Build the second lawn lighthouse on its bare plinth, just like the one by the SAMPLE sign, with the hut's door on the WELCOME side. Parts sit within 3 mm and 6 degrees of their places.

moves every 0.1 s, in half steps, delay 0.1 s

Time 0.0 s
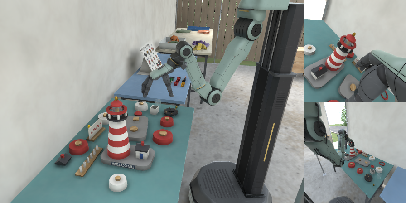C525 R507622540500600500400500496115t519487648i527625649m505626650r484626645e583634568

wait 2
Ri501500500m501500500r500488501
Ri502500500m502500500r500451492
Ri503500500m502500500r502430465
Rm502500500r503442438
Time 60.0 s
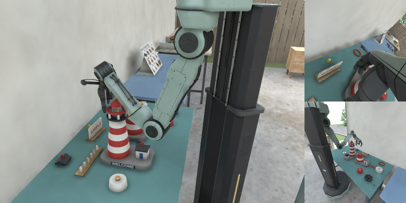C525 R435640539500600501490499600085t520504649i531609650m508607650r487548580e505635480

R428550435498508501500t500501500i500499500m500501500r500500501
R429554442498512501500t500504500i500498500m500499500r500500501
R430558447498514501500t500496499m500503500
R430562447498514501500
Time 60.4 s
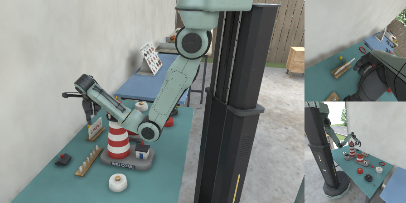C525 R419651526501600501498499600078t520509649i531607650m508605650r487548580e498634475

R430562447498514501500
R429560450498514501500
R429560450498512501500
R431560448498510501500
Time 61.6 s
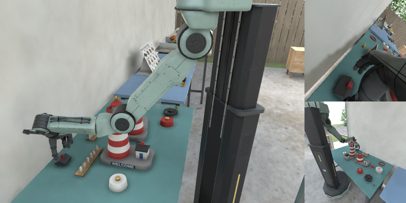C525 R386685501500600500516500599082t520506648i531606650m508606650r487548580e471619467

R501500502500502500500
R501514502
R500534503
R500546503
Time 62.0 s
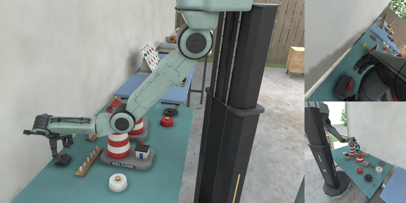C525 R386687501501600500517500599082t520506648i531606650m508606650r487548580e470618467

R498550501t500502500
R500540500t500506500i500497500m500496500
R500520500t500507500i500496500m500495500
R500506500t500506500i500496500m500495500
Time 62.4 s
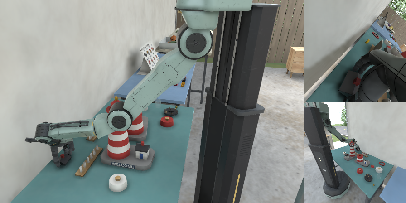C525 R386697501501600500517500599076t520509648i530605650m508604650r487548580e468616468

Rt500505500i500496500m500495500
Rt500505500i500496500m500495500
Ri500496500m500495500
Rt500499500i500495500m500495500
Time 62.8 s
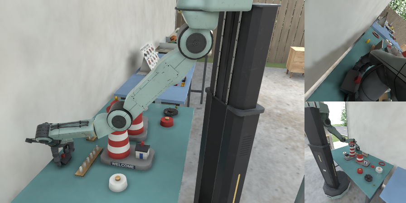C525 R386697501500600500517500599065t520515648i530599650m508598650r487548580e467616468

Ri500495500m500501500
Ri500495500m500501500
Rt500505500i500501500m500498500r500500499
Rt500510500i500499500m500495499r500500497
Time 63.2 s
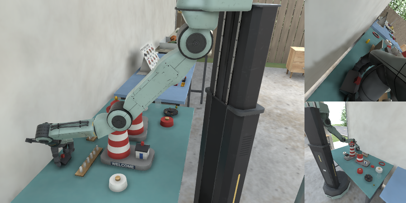C525 R386697502500600500517500599065t520513648i531596650m508598650r487548580e468616468

Rt501513500i500497500m500494499r500500496
Ri500495499r500500496
Ri500494499m500494499r500500496
Rr500500497
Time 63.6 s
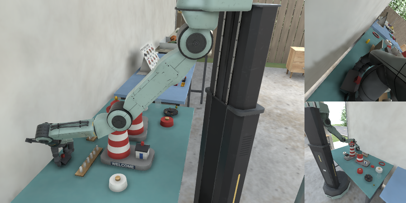C525 R386697501500600500517500599062t520516649i531597650m508597650r487548575e468616468

R500492500t500511499i499495500r500500497
R500478500r500501497
R509462505
R522452513500496500500r500501497
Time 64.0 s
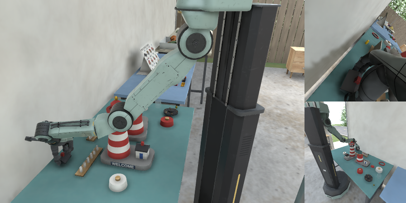C525 R386695501500600500517500599062t520516649i531596650m508596650r487549572e468617468

R529448520500494500500
R536442525500494500500
R541440531500492500500t501511499r500502498
R547436534500490500500
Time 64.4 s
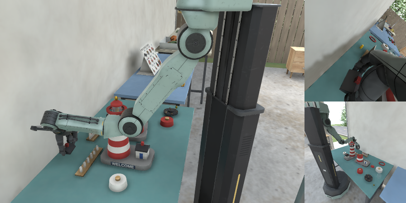C525 R393681506500600500512500599062t520516649i530596650m508596650r487550569e478624469

R553430539502490499500
R560426544502490499500
R564424548499488498500
R565426550500488497500
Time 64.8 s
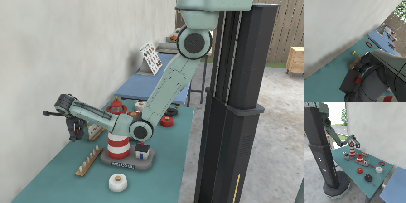C525 R403668514499600500505500600062t520516649i530596650m508596650r487552567e489630471

R566430551500490497500
R568432553502490499500
R569438557502490499500
R571444560502490499500
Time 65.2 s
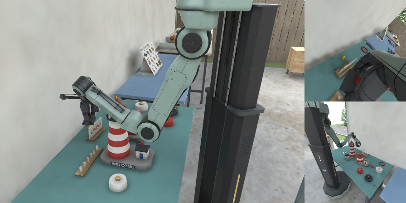C525 R418652525500600500496500600062t520516649i530596650m508596650r487552567e498634475

R572452565499490498500
R572462570499492498500
R574476576502494499500
R574490579502496499500
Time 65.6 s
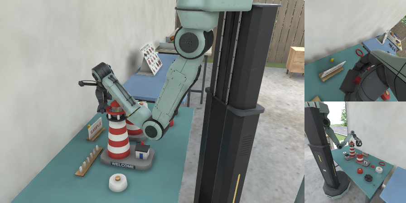C525 R436640541500600499488501599062t520516649i530596650m508596650r487552567e504635480

R569504583
R563518585
R559528586503502500500
R555534587503504500500
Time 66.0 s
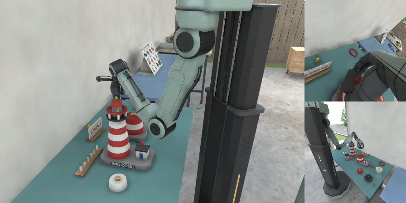C525 R451642560500600499487501599062t520516649i530596650m508596650r487552567e510636485

R549538590502506499500
R543538592502508499500
R540540592503510500500
R537542591503510500500
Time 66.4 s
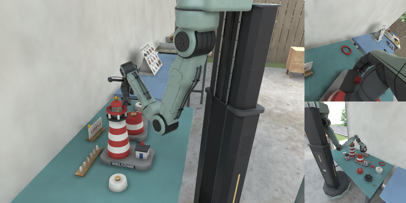C525 R462651580500600499492501600062t520516649i530597650m508596650r487552567e514636490

R536544593503512500500
R535552586503512500500
R532564567503512500500
R526576544503510500500
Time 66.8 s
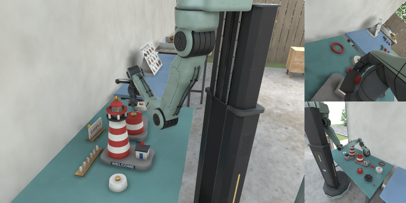C525 R470662599500600499500501600062t520516649i530597650m508596650r487552567e515633498

R514574520503506500500
R504560502
R497532497
R497510497
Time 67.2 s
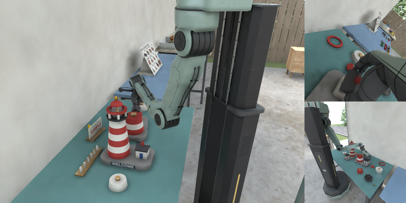C525 R473676603500600500504500600062t520516649i530596650m508596650r487552567e517634499

hold
hold
R499506498
R499514498
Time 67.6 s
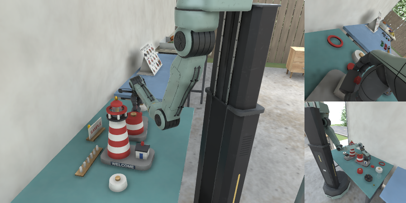C525 R473676603500600501504499600062t520516649i530597650m508596650r487552567e517634498

R500514500
R500512500
R500512500
R500510500
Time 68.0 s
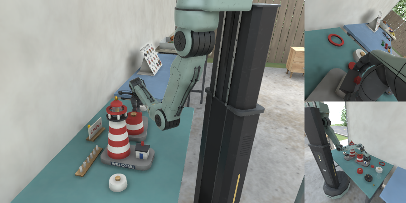C525 R473679603500600500504500600062t520516649i530597650m508596650r487552567e517634497

R500506500
R500502500
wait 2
Rt500505500i500497500m500497500
R500500500t500501500i500500501m500499500
Rt500499500i500501500m500501500
hold
Rt500499500i500501500m500501500
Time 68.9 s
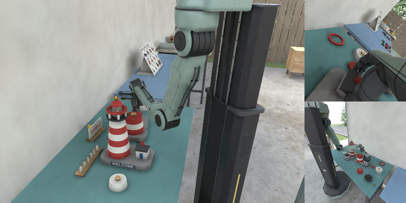C525 R473680603500600500504500600065t520514649i531598650m508598650r487552567e517634497

Rt500499500i500502500m500501500
Rt500495500i500505500m500505500r500500501
Rt500492500i500507500m500508500r500498506
Rt500494500m500506500r500497508
Rr500497508
R500484500r500499506
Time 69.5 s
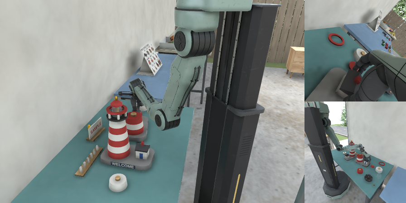C525 R473680603500600501504499600079t520507649i531605651m509605650r487549573e517634497

R502462499500498500500t500499500i500501500m500501500r500500504
R502446512t500495500i500505500m500505500
R502444530500498500500t500492500i500508500m500508500
R501444554500496500500t500490500i500510500m500510500r500500501
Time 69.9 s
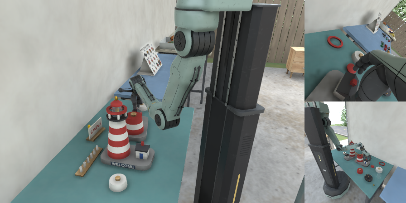C525 R473673604500600501503499600083t520505649i531607651m509607650r487548579e517634499

R502444571500494500500t500490500i500510500m500510500
R503444581499494498500
R502446584500494500500
R502446584500494500500
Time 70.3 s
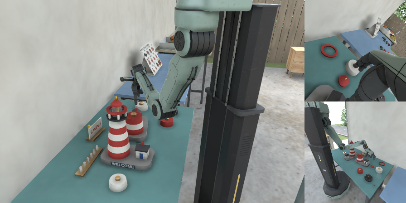C525 R474661618501600500499500600108t520492649i531620651m509619650r487548580e513627513

R504448583500492500500
R506452586501492502500
R512460589501490502500
R515472587501490502500
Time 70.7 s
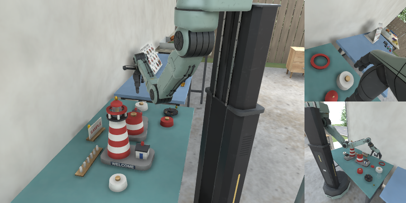C525 R475650637501600500493500600109t520492649i531620651m509620650r487548580e510614530

R519484583503490500500
R519498570503490500500
R514516548501492502500
R507526528
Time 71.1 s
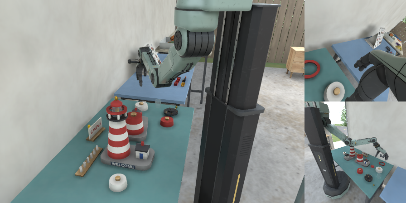C525 R478646655501600499485501599109t520492649i531620651m509620650r487548580e511599545

hold
R500506500503500500500
hold
hold
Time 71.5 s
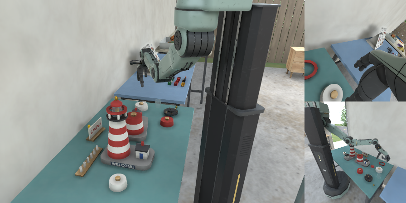C525 R479649659500600500483500599109t520492649i531620651m509620650r487548580e512595547

R500502500
R500510500e500510500
R499522498e500524500
R499536498e500536500
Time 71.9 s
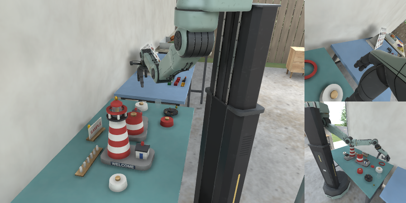C525 R479650659500600500483500599109t520492649i531620651m509620650r487548580e512596547

R500546500e500542500
R500552500e500544500
R500548500e500544500
R500544500e500544500
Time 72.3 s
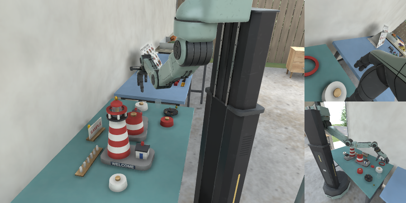C525 R479659659500600500483500599109t520492649i531620651m509620650r487548580e512605547

R500542500e500544500
R500542500e500544500
R500544500e500544500
R502542499e500544500
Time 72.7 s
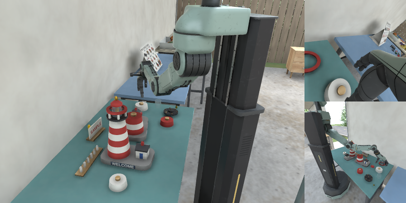C525 R479670659500600500483500599109t520492649i531620651m509620650r487548580e512615547

R502540499e500542500
R500538500e500540500
R500538500e500540500
R500532500e500540500
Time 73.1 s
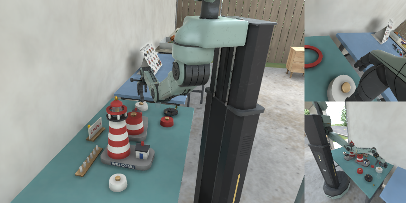C525 R479680659500600500483500599109t520492649i531620651m509620650r487548580e512624547

R500520500e500534500
hold
hold
hold
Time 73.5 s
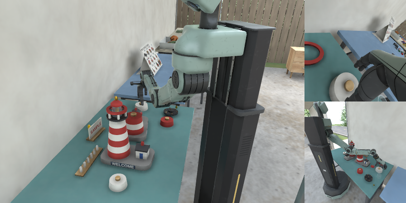C525 R479684659500600500483500599109t520492649i531620651m509620650r487548580e512631547

hold
R499506498
R499522498
R502540499
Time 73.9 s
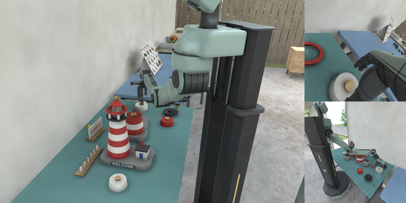C525 R479684659500600500483500599109t520492649i531620651m509620650r487548580e512631547

R502548499
R500546500m500499500
R500532500t500504500i500497500m500496500
R500514500
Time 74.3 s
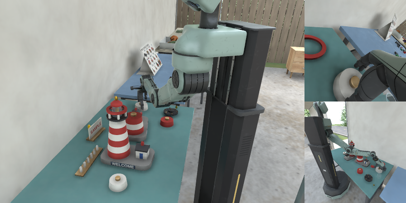C525 R479694659500600500483500599109t520492649i531620651m509620650r487548580e512630547

R500504500i500498499m500496499
Rt500503499i500498499m500496499
Ri500497500m500495500
Rt500504500i500495500m500494501
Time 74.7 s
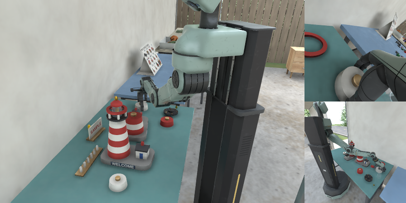C525 R479696659500600500483500599099t520497649i531616650m509614649r487548580e512630547

Rt500506500i500495500m500494500
Rm499500500
Rt499500500i500496500m500501500
Ri501500500
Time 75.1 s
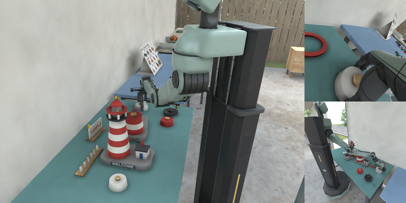C525 R479696659500600500483500599091t520501648i531611650m508611650r487548580e512630547

Rt500510501i500497500m500494500r500500499
Rt501521501i499493501m500490500r500500496
Rt502527500i499488501m500487499
Rr500500496
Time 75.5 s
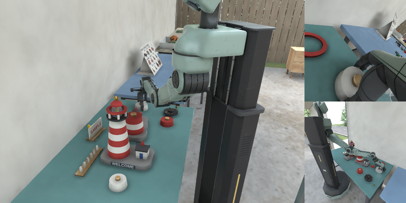C525 R479696659500600500483500599089t520503649i531610650m508611650r487548577e512630547

Rr500500497
Rr500500497
Rr500501497
hold
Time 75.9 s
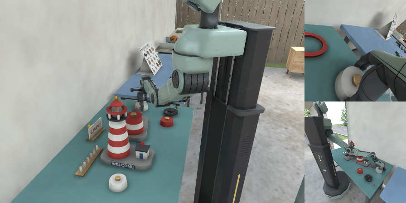C525 R479696659500600500483500599088t520503649i531610650m508610650r487549573e512630547

Rr500501497
R500494500e500492500
R500484500r500501497e500482500
R500472500e500472500
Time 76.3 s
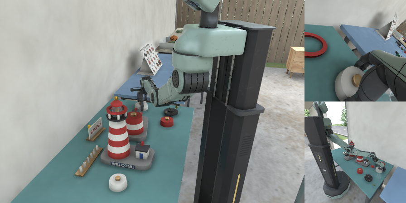C525 R479695659500600500483500599088t520503649i531610650m508610650r487550570e512630547

R500462500e500462500
R500452500r500501499e500458500
R500444500e500460500
R502452499e500462500
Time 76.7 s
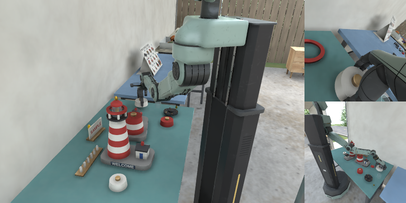C525 R479686659500600500483500599088t520503649i531610650m508610650r487551568e512622547

R500456497e500460500
R500458497e500458500
R500456500e498456501
R500458500e500456503
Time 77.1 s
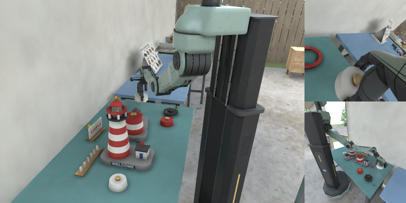C525 R479676659500600500483500599088t520503649i531610650m508610650r487551568e512613547

R500456500e500458500
R500456500e500458500
R502458499e500458500
R500458500e500456500
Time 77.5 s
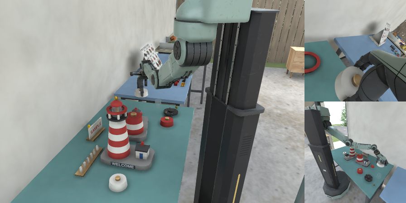C525 R479667659500600500483500599088t520503649i531610650m508610650r487551568e512604547

R500458500e500458500
R500460500e500460500
R500460497e500460500
R500458497e500458500
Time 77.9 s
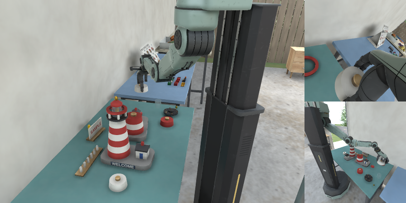C525 R479658659500600500483500599088t520503649i531610650m508610650r487551568e512595547

R500454500e500456500
R500456500e500456503
R500464500e500456503
R500474500e500460503
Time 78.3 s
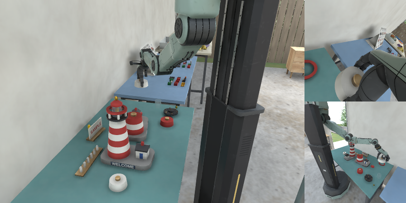C525 R479648659500600500483500599088t520503649i531610650m508610650r487551568e512585547

R500486500e500478500
hold
hold
hold
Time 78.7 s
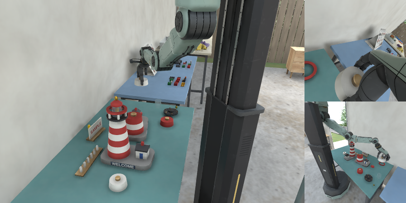C525 R479646659500600500483500599088t520503649i531610650m508610650r487551568e512580547

hold
R492478484
R480460467
R474468446500498500500
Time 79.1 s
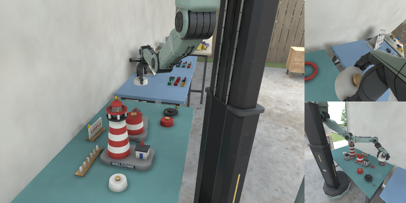C525 R478643657500600500483500599088t520503649i531610650m508610650r487551568e512582546

R475482432
R479494424
R485502416497498500500
R493510407
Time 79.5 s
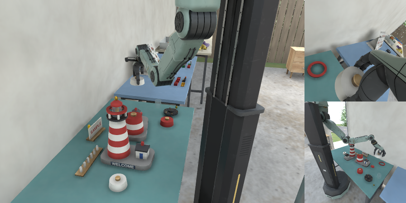C525 R473640642500600501482499598088t520503649i531610650m508610650r487551568e511595535

R496512399
R500514393500498500500
R500516391
R498518392497498500500
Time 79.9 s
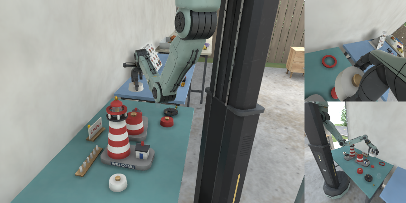C525 R472643620500600501481499598088t520503649i531610650m508610650r487551568e514609517

R500518393
R500518393497498500500
R500520393
R500524393497498500500
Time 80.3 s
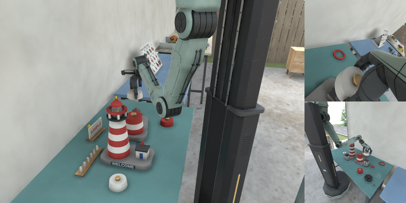C525 R472646600500600501480499598088t520503649i531610650m508610650r487551568e518619498

R500528396
R499530402497498500500
R500534422
R501534448
